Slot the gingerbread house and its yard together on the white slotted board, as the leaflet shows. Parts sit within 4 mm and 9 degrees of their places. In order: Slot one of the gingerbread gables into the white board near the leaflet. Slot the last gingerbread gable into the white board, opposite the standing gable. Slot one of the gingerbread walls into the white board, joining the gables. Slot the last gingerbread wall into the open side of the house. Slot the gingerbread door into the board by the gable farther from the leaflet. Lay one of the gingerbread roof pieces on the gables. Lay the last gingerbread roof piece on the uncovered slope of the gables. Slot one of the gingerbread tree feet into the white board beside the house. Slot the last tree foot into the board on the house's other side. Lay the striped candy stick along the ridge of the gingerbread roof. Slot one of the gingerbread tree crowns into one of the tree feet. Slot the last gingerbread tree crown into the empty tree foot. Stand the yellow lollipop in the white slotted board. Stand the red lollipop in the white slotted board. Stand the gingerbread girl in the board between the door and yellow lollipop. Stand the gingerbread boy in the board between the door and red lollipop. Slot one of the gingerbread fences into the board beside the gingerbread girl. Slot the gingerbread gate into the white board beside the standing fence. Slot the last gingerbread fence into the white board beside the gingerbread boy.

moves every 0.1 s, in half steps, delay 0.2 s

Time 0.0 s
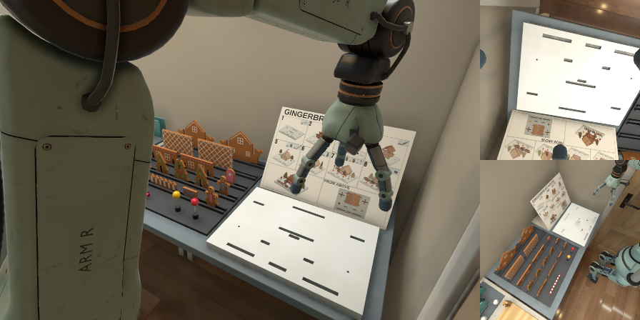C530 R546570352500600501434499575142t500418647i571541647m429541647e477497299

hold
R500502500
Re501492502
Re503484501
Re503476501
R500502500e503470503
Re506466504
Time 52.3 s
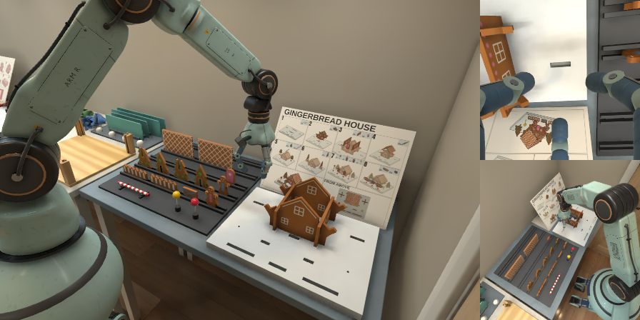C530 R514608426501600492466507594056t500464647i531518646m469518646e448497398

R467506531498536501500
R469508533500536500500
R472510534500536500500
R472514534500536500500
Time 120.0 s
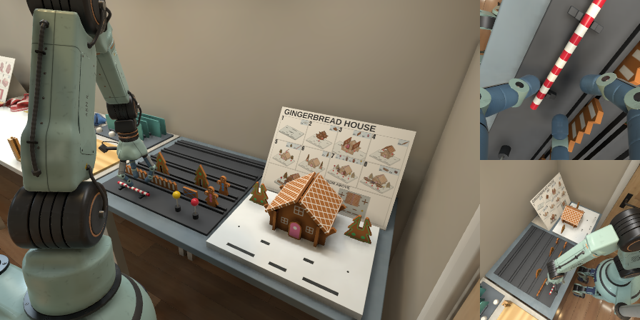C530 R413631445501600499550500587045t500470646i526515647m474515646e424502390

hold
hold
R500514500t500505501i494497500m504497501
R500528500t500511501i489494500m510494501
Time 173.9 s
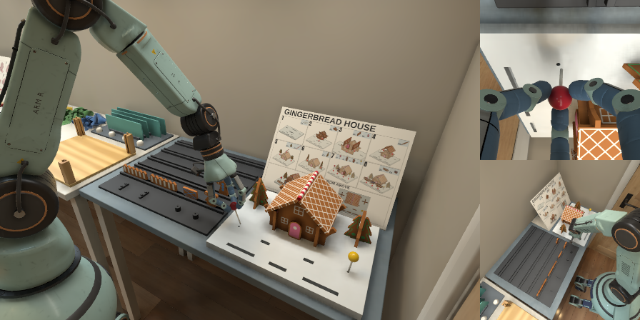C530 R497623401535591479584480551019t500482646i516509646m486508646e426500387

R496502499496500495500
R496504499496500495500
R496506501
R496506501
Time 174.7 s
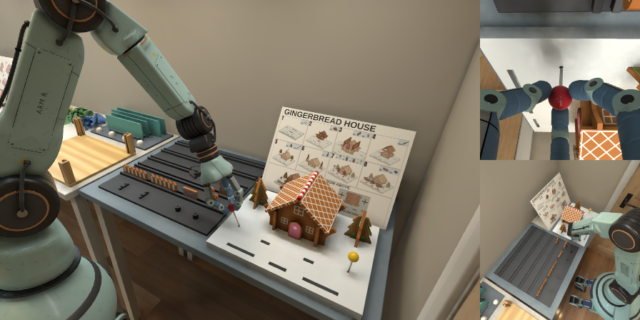C530 R496625401538589475583478551019t500482646i516509646m486508646e426501388

R498502501
R498502501
hold
hold
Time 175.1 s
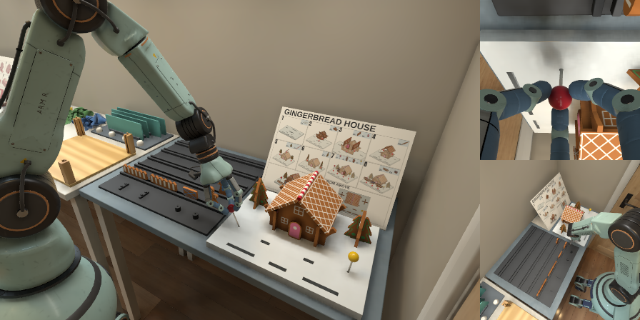C530 R496625402538589475583478551019t500482646i516509646m486508646e426501389

hold
R505500492510500511500t500505498i495497498m505498498
R512502485521500522500t500504498i496497498m504499498
R518502480526498525500t500503498i497498499m503499499
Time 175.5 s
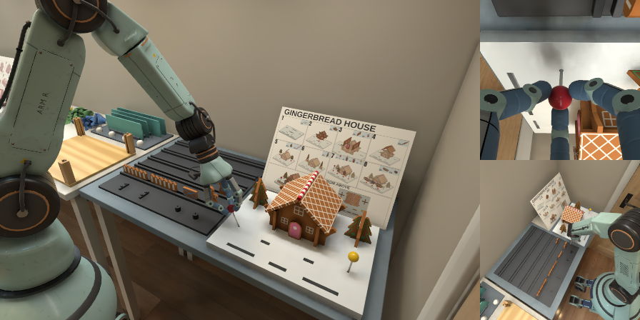C530 R496626401535591478584480551019t500482646i516509646m486508646e427501388

R521502482526498525500
R516504486521498518500t500502499m502499500
R510504492515498512500i498499499
R505504496
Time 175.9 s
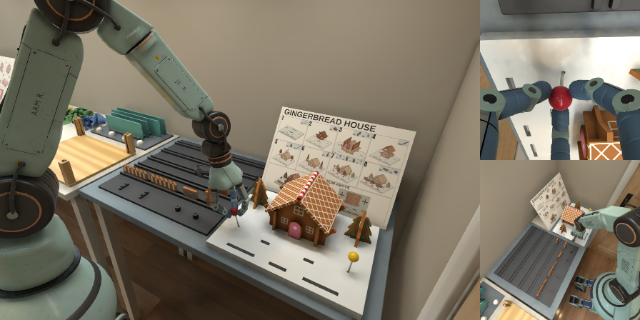C530 R499626398520598495586485548020t500482646i516509646m485509646e431501383

R502504499
Rt500501500
Rm502499499
hold
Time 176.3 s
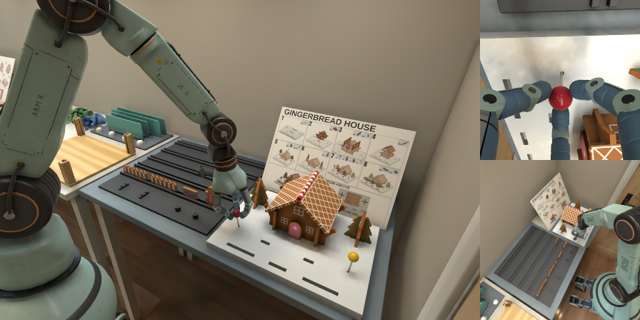C530 R500627398518598498586485548020t500482646i517510646m485509647e432501382

hold
Ri499499500m501499500
R503502501501500502500t500500499i499500500m500500501
R506502500501500508500t500498500i502501500m498501500
R511504500501500515500
R513504502502500516500
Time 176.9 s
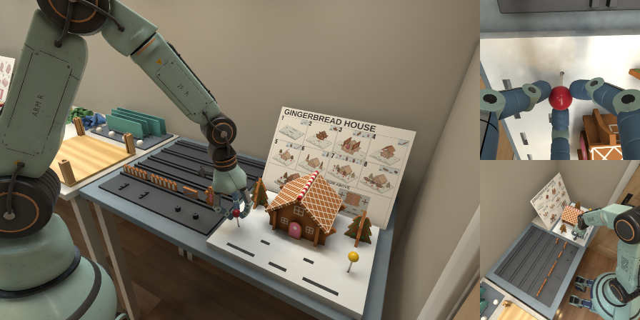C530 R500627398516599498587486548021t500481646i517510646m485509647e433502382

R511500502503500514500
R509500501502502512500t500499500m498501500
R507500502502502510500
R505500502501500508500
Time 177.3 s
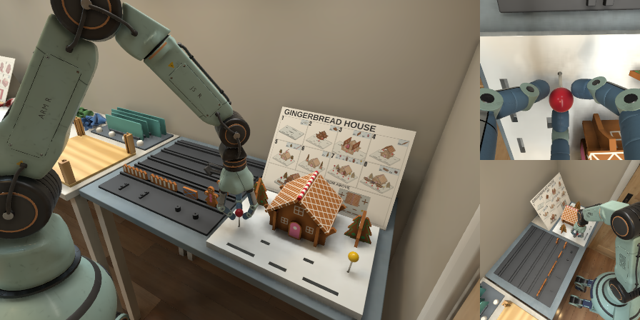C530 R502627398506600500588495548025t500480646i518510646m483510646e439504383

R503500501
R502500499501500502500m499500500
Rt500499501i500500501
hold
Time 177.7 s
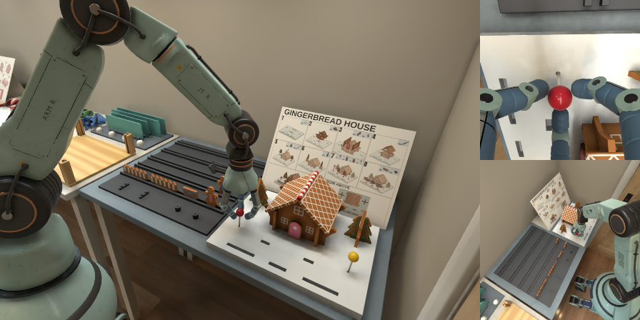C530 R503627398501600500588499548026t500479646i518510646m482511646e441505383

hold
Rt500492500i507504500m493504500
hold
hold
hold
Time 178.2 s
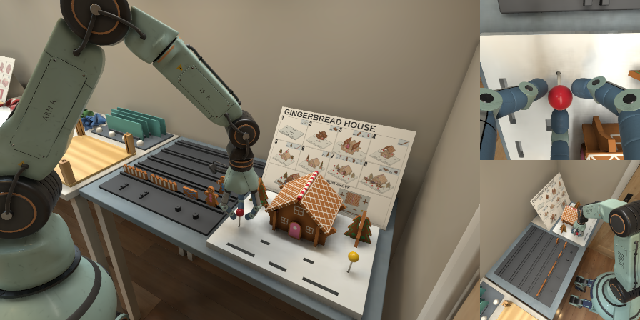C530 R503627398501600501588499548034t500475647i521512647m479512646e441506383

hold
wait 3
R500492500
R500476500
R498466501500498500500
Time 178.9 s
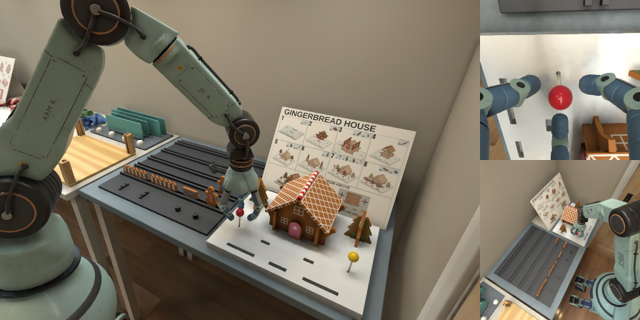C530 R503627398500600501588499548043t500470647i526515647m474515647e440505383

R497464503500496500500
R490466512500490500500
R478468527500484500500
R466474540498476501500
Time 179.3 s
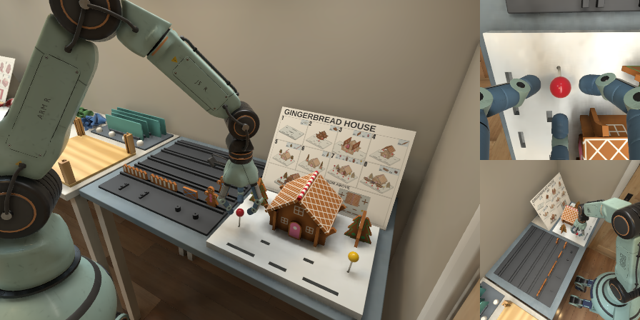C530 R502620399501600501587499550043t500470647i526515647m474515647e436502382

R458482549498470501500
R454490553501466502500
R455494553501466502500
R456500554500466500500
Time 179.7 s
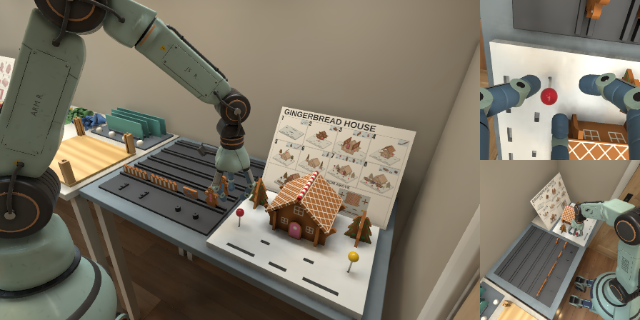C530 R495615408501600500576500565043t500470647i526515647m474515647e429500383

R455510557500466500500
R458516549501470502500
R465518538501478502500
R477516523500488500500
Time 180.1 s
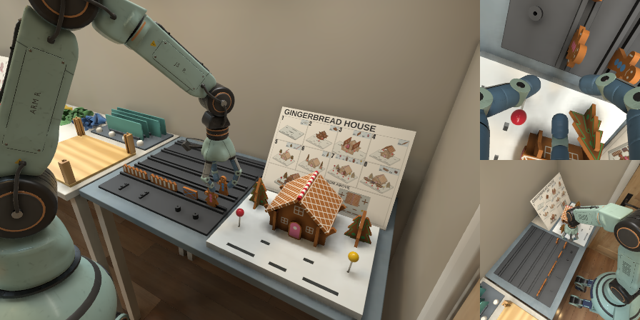C530 R485616420501600500557500582043t500470647i526515647m474515647e425500386

R489508510
hold
hold
hold
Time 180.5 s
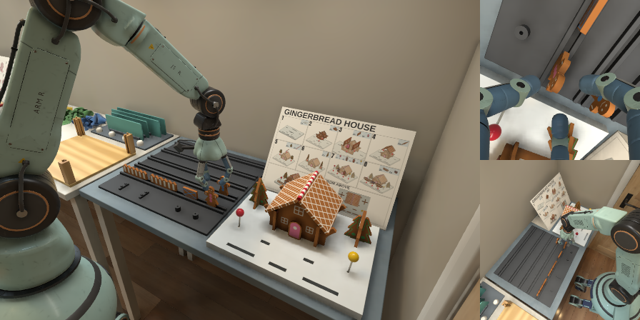C530 R481618424500600499550500587043t500470647i526515647m474515647e425500387

R500514500t500512500i490494500m510494500
R500530500
R500538500t500513500i489494500m510494500
R500536500t500509500i492495500m508495500
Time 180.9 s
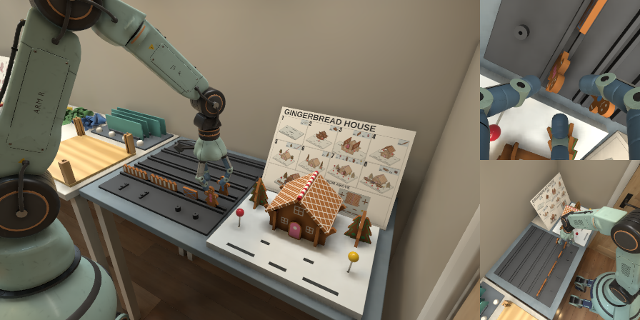C530 R481620424500600500550500586034t500476647i522513647m478513647e426501388

R498534501t500505498i494496497m506497497
R498530501t500505500i496498500m504498500
R500520500t500504498i495497498m504497498
Rt500511495i490494495m509493495
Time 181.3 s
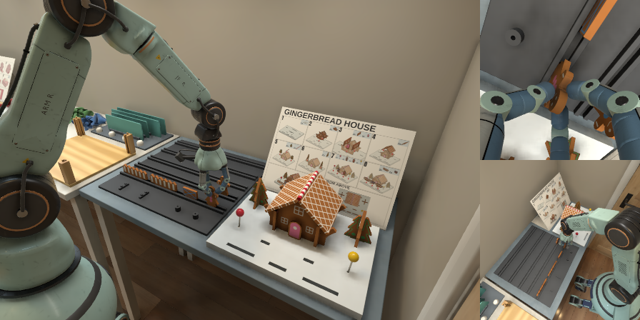C530 R481628424500600500550500586013t500486646i512507646m488508646e430503391

Rt500516491i483489489m516489489
Rt500516491i484488488m516489489
Rt500516491i488488491m513489491
Ri490488492m511489492
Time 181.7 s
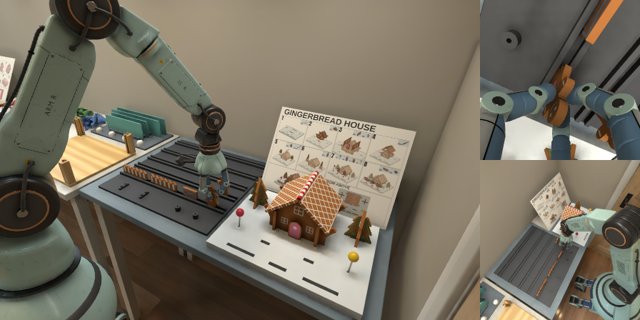C530 R481630424500600500550500586005t500488646i506507644m493507644e431504392

Ri491488492
Rm510488492
hold
Ri491487492m509488492
hold
R500496500
R500482500i492487492m509487492
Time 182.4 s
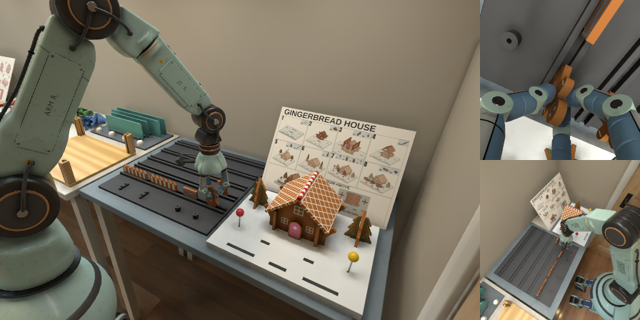C530 R481630424500600500550500586004t500487646i506506644m493506644e431504392

R500468500
R505460496502500499500
R514458486i487490490m514491490
R533454469504500499500
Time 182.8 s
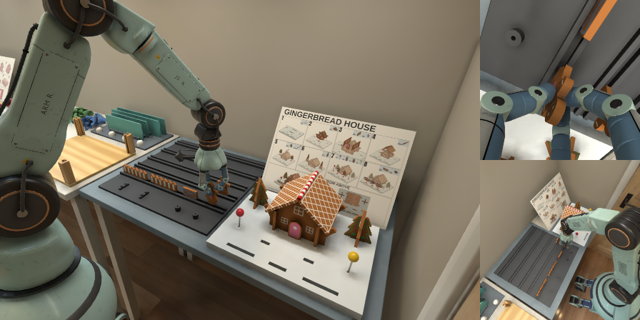C530 R481624424501600500550500586004t500487646i506505644m493505644e428502389

R551450454506500498500
R565450438507500495500
R571454431509500495500
R572464429511500494500
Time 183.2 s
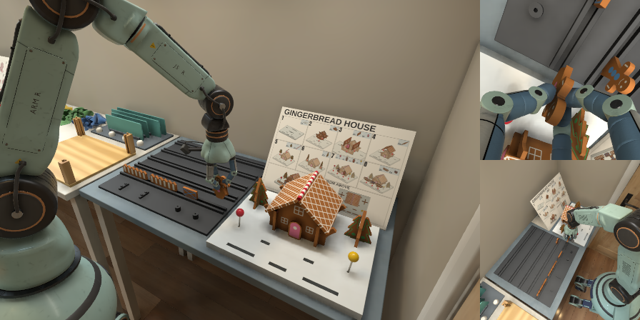C530 R491613414503600504550495586004t500487646i506506644m494506644e426499383

R573472426511500494500
R574484422510500492500
R575498421512502491500t500516492m512489491
R576512423512502491500
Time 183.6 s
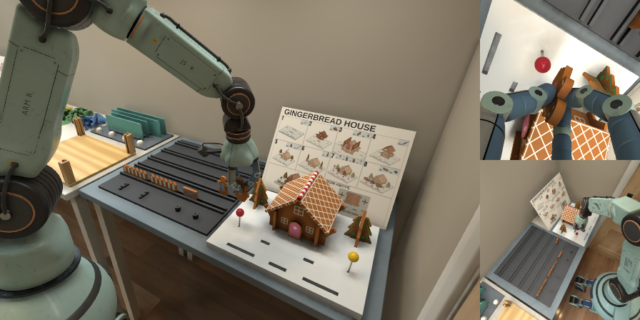C530 R507607398507599513550485586004t500487646i506506644m494506644e430499377

R577522425510500492500
R578530429510500492500m513490490
R579534431510502492500
R578534433509502495500
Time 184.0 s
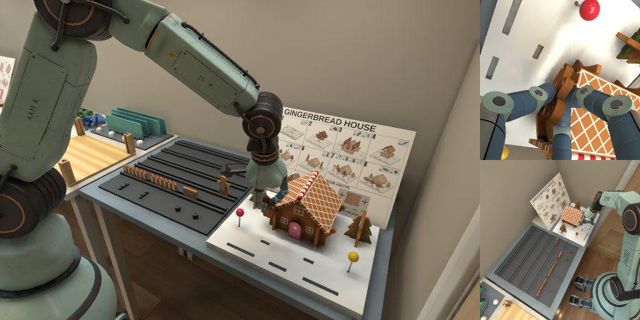C530 R524611382512597521549475584004t500488646i506506644m494506644e443504371

R577538436509500495500
R566540448
R551538460
R530534478
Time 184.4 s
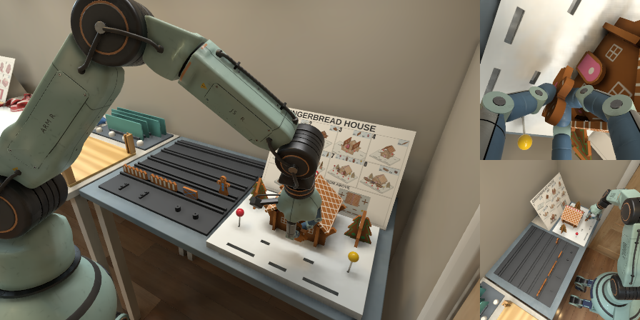C530 R540619369515595527548469582004t500488646i506506644m494506644e458514364

R514530491
R502518499
hold
hold
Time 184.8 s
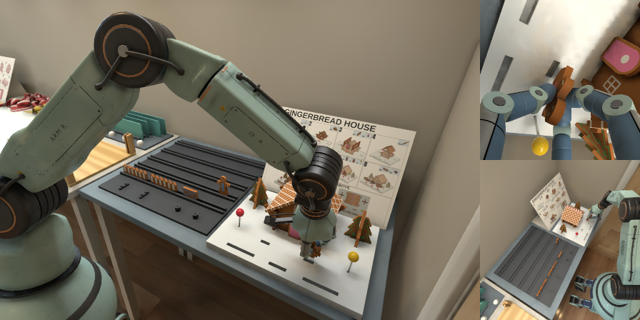C530 R545625366515595527548469582004t500488646i506506644m494506644e463518362

R500500500
hold
R500504500
R499508498498502501500
R499510498496502501500
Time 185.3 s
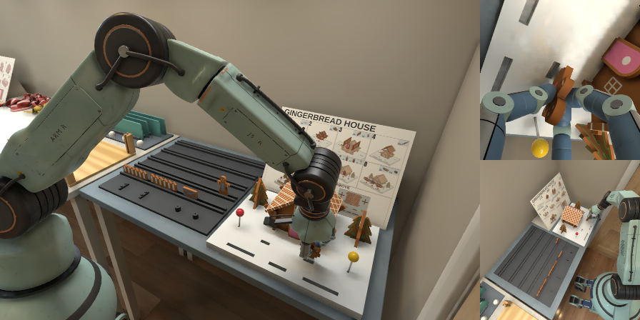C530 R545625366516595527548469582004t500488646i506506644m494506644e463518362

R499508498496500501500
R499506496
R497506492498500501500
R495506493
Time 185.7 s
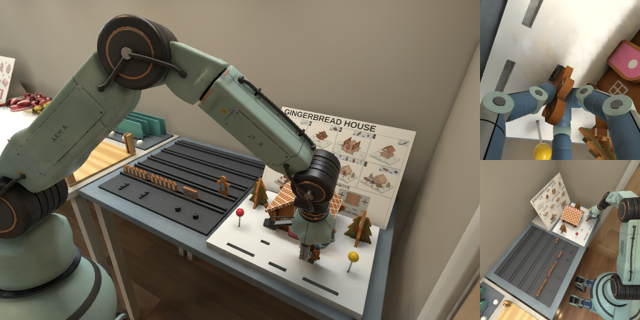C530 R544627365515596525549471582004t500488646i506506644m494506644e464519362

R497504497495500504500
R502504506486500509500
R509506514477500513500t500516491
R513506519472500517500m513490491
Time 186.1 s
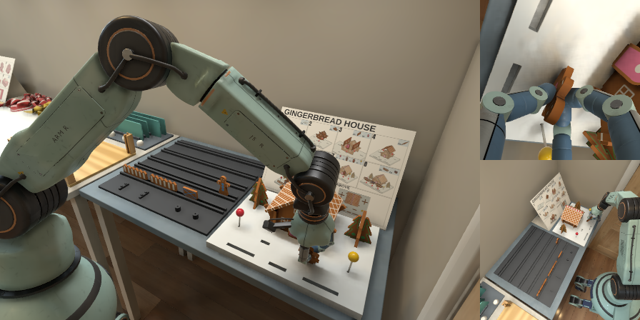C530 R544628365512597520550477583004t500487646i506506644m494506644e464520363

R511508519470500517500
R513508517471500515500
R509504514477500513500
R505502509488502507500
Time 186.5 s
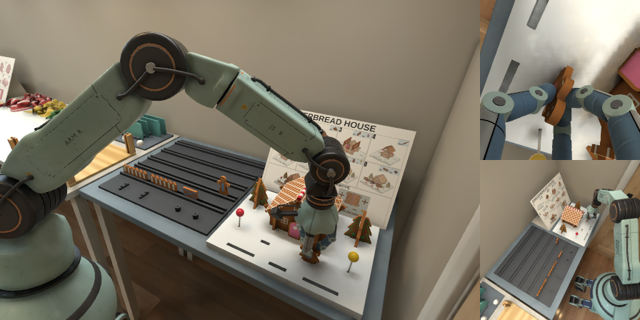C530 R546630368500600499551501586004t500488646i505506644m494506644e469526369

hold
hold
Rt500512494i490492493m510492493
R500498500t500504498i497497498m503497498
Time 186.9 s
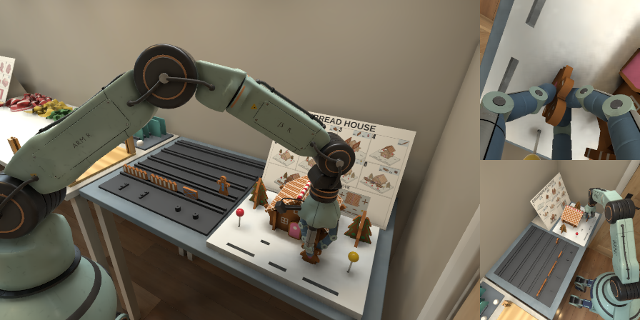C530 R546630369497600494552507585004t500488646i506506644m494506644e471529371

Rt500499500i501500500m499501500
R500494500t500497500i503502500m497502500
R500480500t500495500i504502500m496502500
R500466500t500484499i515507501m485507501
R500458500i516507502m485506502
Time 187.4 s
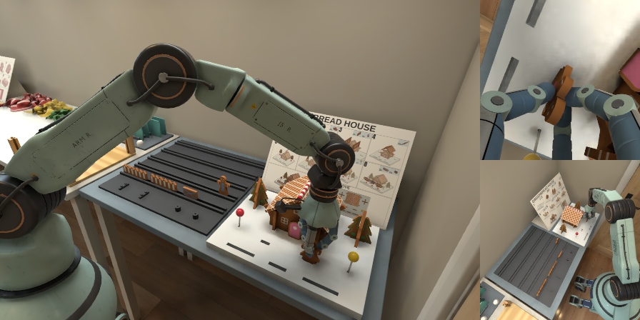C530 R546629369497600494552507585009t500485647i508507644m492508644e470528371

R498458501t500490500i514506502m487505502
R496460501m492503502
R486464503i504501501
R463468509
